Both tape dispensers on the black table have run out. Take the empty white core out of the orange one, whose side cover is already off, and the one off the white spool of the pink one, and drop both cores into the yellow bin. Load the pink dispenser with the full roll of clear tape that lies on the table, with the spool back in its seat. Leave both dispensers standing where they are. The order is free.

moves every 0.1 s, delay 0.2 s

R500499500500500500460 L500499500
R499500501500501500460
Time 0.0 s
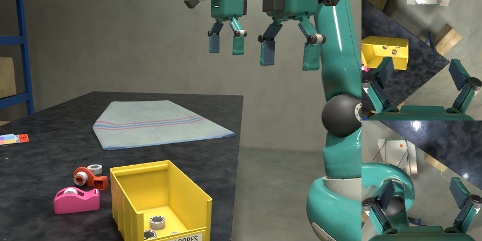C514 R529510472500600500459500591096e596468493 L546512404500600500541500409096e609470374

R496503501499503501460
R490507503499507501460
R484512504498511502465
R478516506497514503500
R475519507497517504500
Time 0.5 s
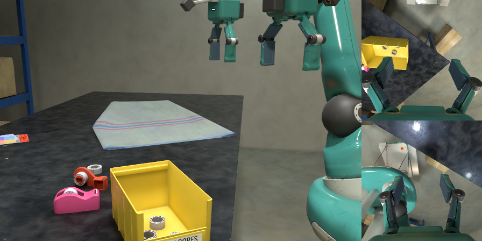C514 R526512473499600499466501594059e595468493 L546512404500600500541500409096e609470374

R473520508497519504500
R473520507497519504500
R472521507497518504500
R472521507497518504500
R473520508497519504500
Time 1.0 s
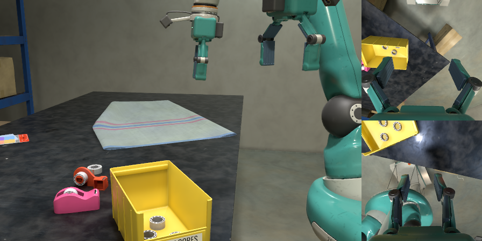C514 R512523477491599494497505600045e589468491 L546512404500600500541500409096e609470374

R473520508497519504500
R473520508497519504500
R472520508497519504500
R472520507497519505500
R472521507497518505500
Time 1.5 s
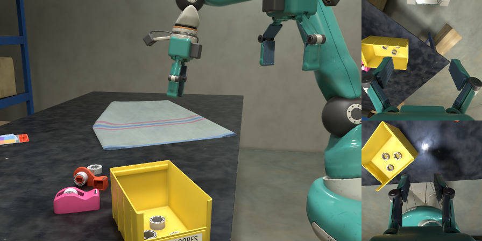C514 R497535481483598493531512594045e579470490 L546512404500600500541500409096e609470374

R473521508497518504500
R473520508497519504500
R473520508497519504500
R473520508497519504500
R473520508497518504500
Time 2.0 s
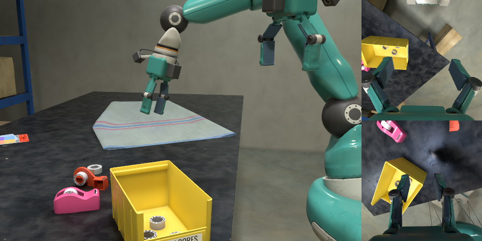C514 R482547485474596495560520577045e568474490 L546512404500600500541500409096e609470374

R472520508497518505500
R472521508497519505500
R473521508497519504500
R473520508497519504500
R473520508497519504500
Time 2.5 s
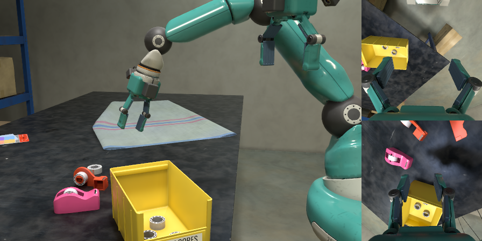C514 R467558489466594499581529551045e556481490 L546512404500600500541500409096e609470374

R473520508497519504500
R473520508497518504500
R473520508497518504500
R473521508497519504500
R473521508497519505500
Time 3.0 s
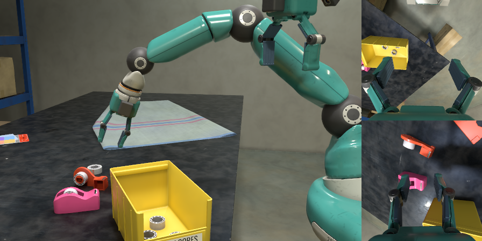C514 R454569493462592506591536522045e544491489 L546512404500600500541500409096e609470374

R473521508497518504500
R475520508497515504500
R479520507498512503500
R485516505499508502500
R491511503500504501500
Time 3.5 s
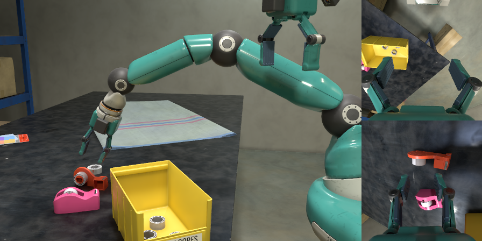C514 R438582497459590514590543488045e532507487 L545512404500600500541500409096e609470374

R496505502500502501500
R499501501
hold
hold
hold
hold
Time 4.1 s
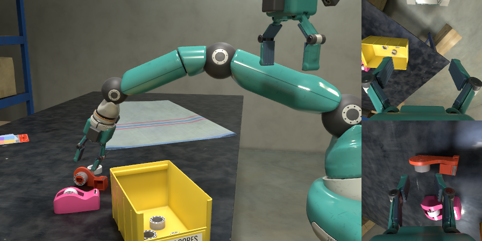C514 R434587499459590516588544482045e528514486 L546512404500600500541500409096e609470374

R501497500
hold
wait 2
R499502500
R498506501
R496511502
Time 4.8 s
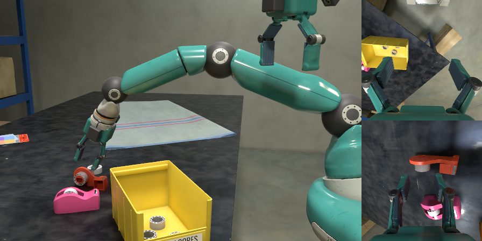C514 R434586499458590516588544482045e528514486 L546512404500600500541500409096e609470374

R494514503
R493516502500499500500
R493516503
R493515503
R494513503
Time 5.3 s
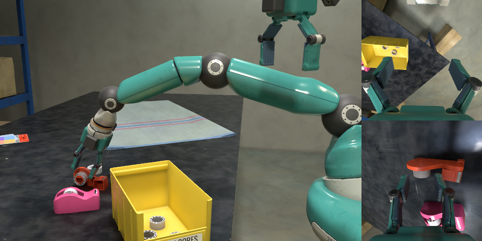C514 R431594499459590515588544483045e525521485 L546512404500600500541500409096e609470374

R495509502
R498506501
hold
R500499500
hold
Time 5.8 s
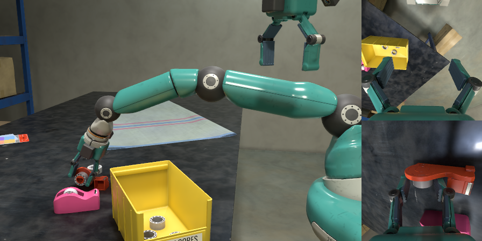C514 R429599500459590515588544483045e522529485 L545512404500600500541500409096e609470374

R500499500500500500485
hold
hold
hold
hold
R501498500500500500492
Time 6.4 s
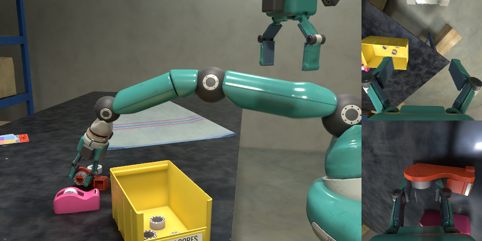C514 R429600500459590515588544483037e522530484 L546512404500600500541500409096e609470374

hold
R500498500
hold
hold
hold
R501498501501500504500
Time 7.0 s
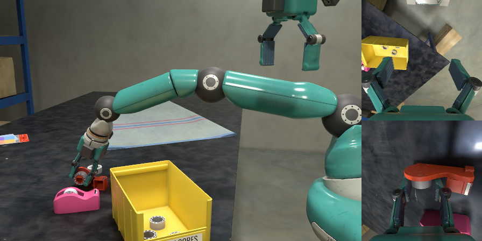C514 R429600500459590515588544483036e522530484 L546512404500600500541500409096e609470374

R501499500501499507500
R501498496501498506500
R500498493500497503500
R500498491500496502500
R500499492500496502500
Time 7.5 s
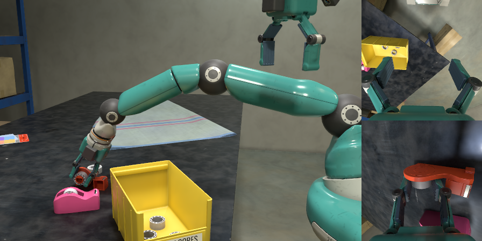C514 R429600500453587516586549484036e524525486 L546512404500600500541500409096e609470374

R499498492500497502500
R499498492500498502500
R499499492
R500499493500500501500
R500499495500500501500
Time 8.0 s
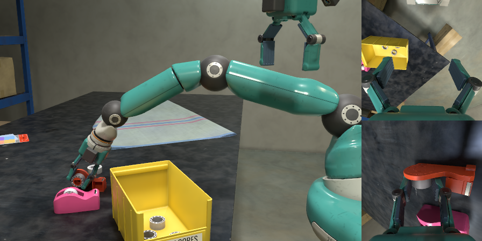C514 R428599495449585513584553490036e525522485 L546512404500600500541500409096e609470374

hold
hold
hold
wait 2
R500499501
hold
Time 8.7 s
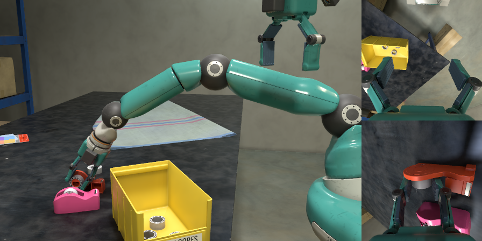C514 R428600493448584513584554490036e524522485 L546512404500600500541500409096e609470374

hold
R501499501
hold
R500499501500501499500
R499498501500504494500
R499498501499507489500
R501497505499505492500
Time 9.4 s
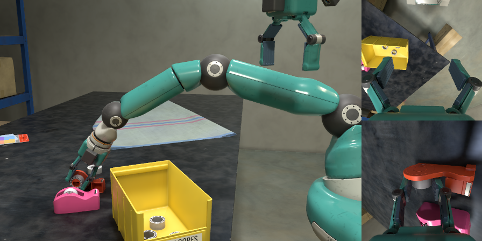C514 R428600494448584513584553489036e524522484 L546512404500600500541500409096e609470374

R503498511499502497500
R504498517
R504498516
R502500511501500503500
R501501503501499506500
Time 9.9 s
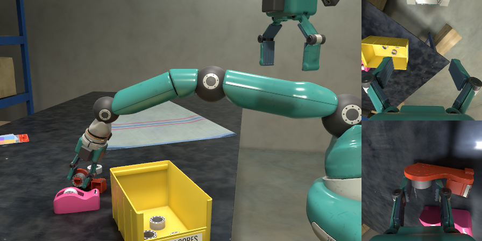C514 R428599498458590515588544483036e522529483 L546512404500600500541500409096e609470374

R501500496501498506500
R500498493501497504500
R499499492500496502500
R499499492500497502500
R500499492500497502500
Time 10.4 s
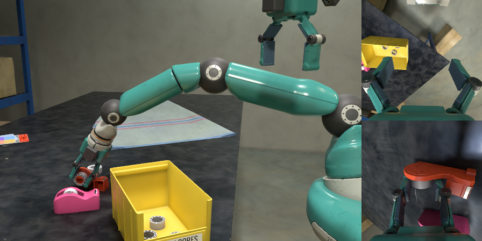C514 R429600499452586515585550486036e524524486 L546512404500600500541500409096e609470374

R500498492
R499498492500499502500
R499499492
R500499495500500501500
hold
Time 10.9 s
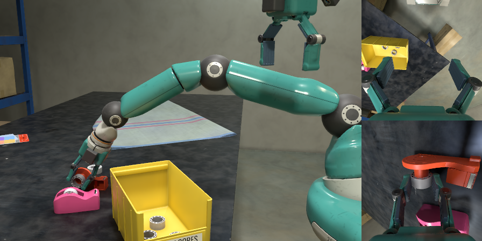C514 R428600495448585513584553490036e524522485 L546512404500600500541500409096e609470374

hold
hold
R500495499500500500490
R500491498
R502483494500499500500
R505476491501497499500
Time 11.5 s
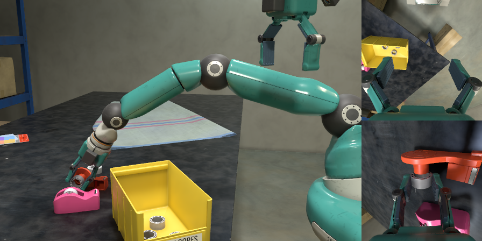C514 R428600493448584513584554490036e525521484 L545512404500600500541500409096e609470374

R511467485501494497500
R519464480501491494500
R526464474502488493500
R531467471502485491500
R533468469502484490500
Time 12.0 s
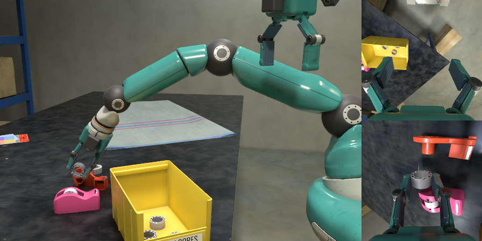C514 R432586487450586510586551498036e529510483 L545512404500600500541500409096e609470374

R533468468502483490500
R534470468503483490500
R535473467503483490500
R536479466502483490500
R538485465502483490500
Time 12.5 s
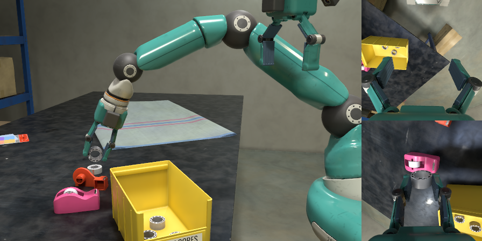C514 R449570470462593502590536526036e539494480 L546512404500600500541500409096e609470374

R539491463502483490500
R540495462503483491500
R540499463503484491500
R539503465502484490500
R534512468502484490500
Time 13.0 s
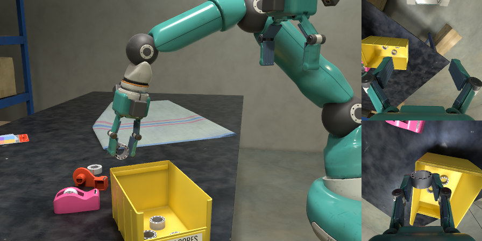C514 R469563451478598498582519554036e546485475 L546512404500600500541500409096e609470374

R529521473502484491500
R522528480502486492500
R516529486502488493500
R511524491501492495500
R506515494500495498514
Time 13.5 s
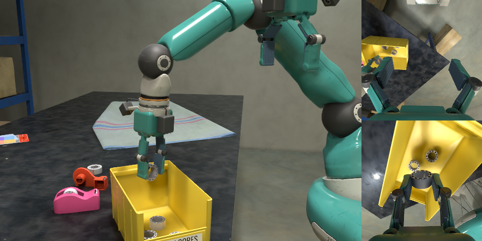C514 R485571436495600499565504575036e546484469 L546512404500600500541500409096e609470374

R503506498500498499500
hold
hold
hold
hold
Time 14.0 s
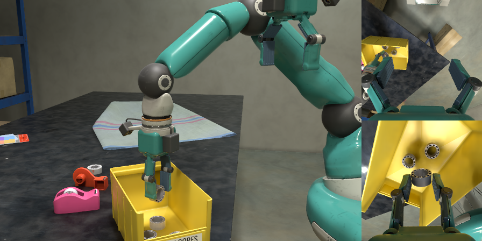C514 R489579433500600500559500581043e543487466 L546512404500600500541500409096e609470374

hold
hold
hold
hold
hold
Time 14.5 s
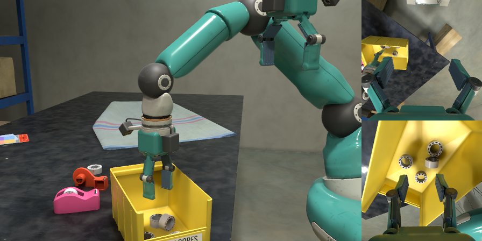C514 R489579433500600500559500581050e543487466 L546512404500600500541500409096e609470374

R498493501500498501500
R496487503500496502500
R491477506501494503500
R485471510501491505500
R476471516501487506500
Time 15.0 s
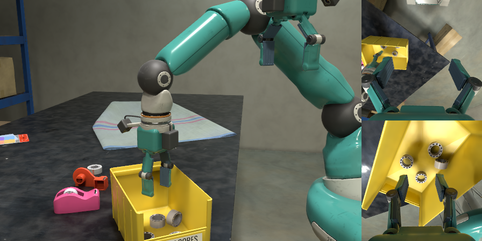C514 R488578433499600500557501582050e544486467 L545512404500600500541500409096e609470374

R468478521502485507480
R461488526502484507500
R457498529502484508500
R455505530502483508500
R454509530502483508500
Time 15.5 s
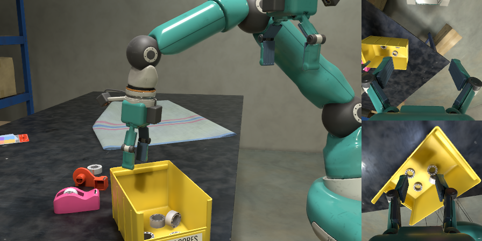C514 R474565443488599501536504593048e544487470 L546512404500600500541500409096e609470374

R455514530502483509500
R456519529502483509500
R458522527502484509500
R460524525501485508500
R465524521501487507500
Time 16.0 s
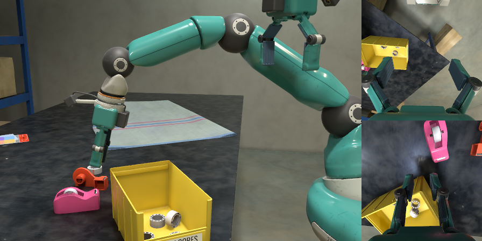C514 R452570457475597499508503600030e534499473 L546512404500600500541500409096e609470374

R472522516501490505500
R482516509501494504500
R491510503
R497504501500499501500
hold
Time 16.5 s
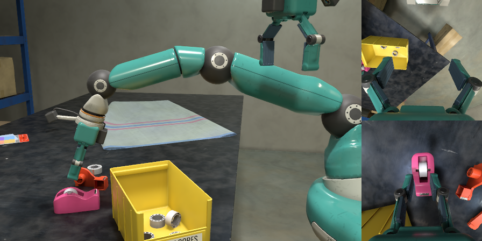C514 R433583468466594494483501599030e524517475 L545512404500600500541500409096e609470374

hold
hold
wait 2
R500498499
hold
hold
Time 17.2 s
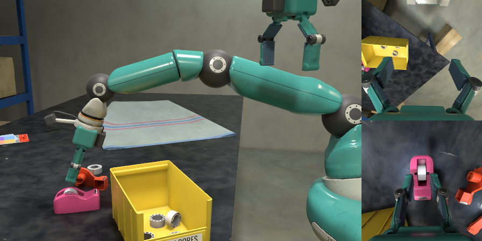C514 R432585469465593493483500598030e524519475 L546512404500600500541500409096e609470374

hold
R499501500
R498504500
R497509500500500499500
R496511500501500498500
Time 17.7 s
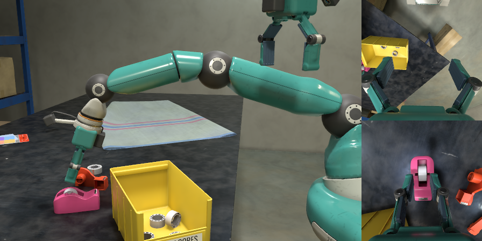C514 R432585468465593493483500598030e523519475 L546512404500600500541500409096e609470374

R496512500
R496510500
R498506500
R499502500
R499500500
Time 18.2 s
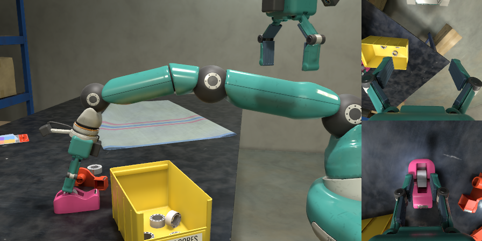C514 R430591468467594494483500598030e521528473 L545512404500600500541500409096e609470374

hold
hold
R500499500500501500479
hold
hold
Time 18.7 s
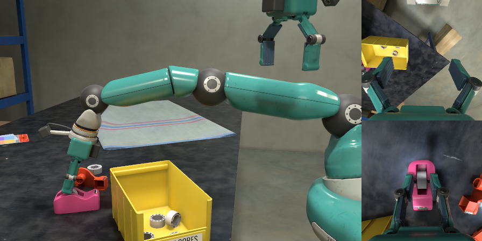C514 R429592468467594494483500598030e520530472 L546512404500600500541500409096e609470374

R501499500
hold
hold
hold
hold
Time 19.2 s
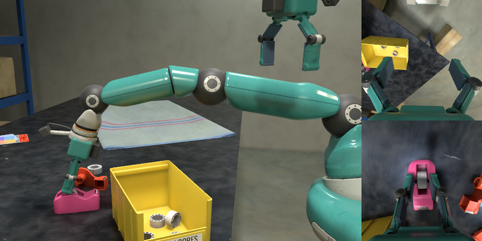C514 R429592468467594494483500599024e520529472 L546512404500600500541500409096e609470374

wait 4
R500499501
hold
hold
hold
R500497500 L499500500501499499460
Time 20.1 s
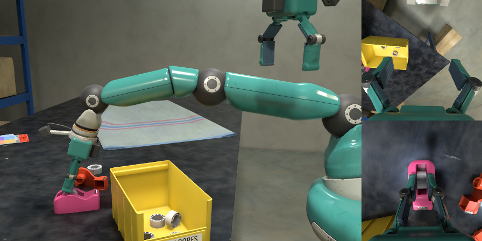C514 R429592468467594495483500599018e520530472 L546512404500600500541500409096e609470374

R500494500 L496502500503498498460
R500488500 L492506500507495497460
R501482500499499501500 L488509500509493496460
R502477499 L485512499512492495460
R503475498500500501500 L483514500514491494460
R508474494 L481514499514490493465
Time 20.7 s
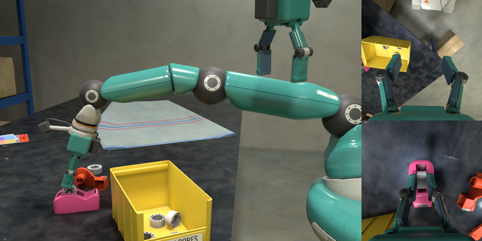C514 R429588468466594494483500599018e521528472 L542515404504600509547506412066e605471372

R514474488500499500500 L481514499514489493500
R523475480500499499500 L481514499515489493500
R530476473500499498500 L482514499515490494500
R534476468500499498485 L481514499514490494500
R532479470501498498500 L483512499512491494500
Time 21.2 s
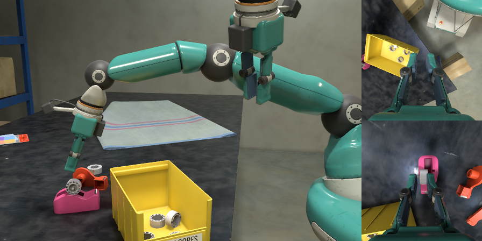C514 R433576464466594494482500598018e526512473 L533522404512594533562519424016e594478367

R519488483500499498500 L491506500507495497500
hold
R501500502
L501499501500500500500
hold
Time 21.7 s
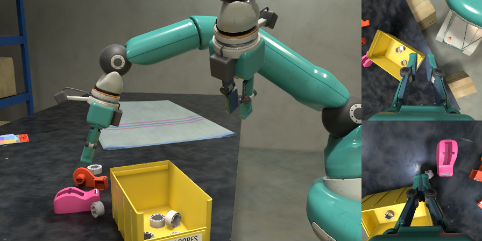C514 R447567452468595494481500598000e534498471 L525528403514584552573526437016e588483363

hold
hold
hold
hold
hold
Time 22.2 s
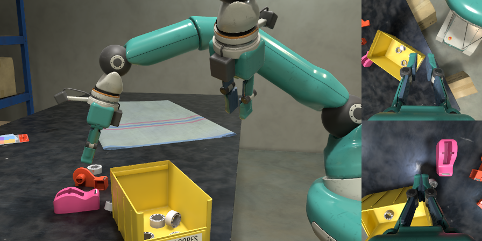C514 R447568452469595493481500598000e534498472 L525528403514584552573526437016e588483363

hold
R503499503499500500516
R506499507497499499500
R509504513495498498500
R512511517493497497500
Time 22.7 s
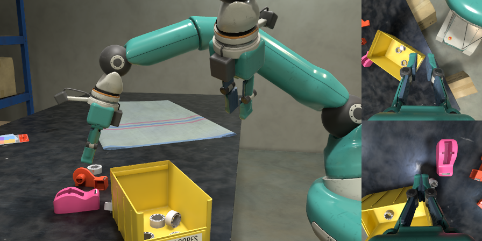C514 R447568452469595493481501598000e534498472 L525528403514584552573526437016e588483363

R515519521490496495500
R517526523488496495500
R516532522488496495500
R514534519489496495500
R511531513491496496500
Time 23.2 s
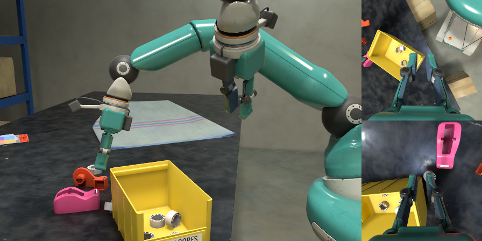C514 R453576461476594477476517596016e536498482 L525528403514584552573526437016e588483363

R507524508494497497500
R504516503497499498500
R502509500
R501504500
R500500500500500500500
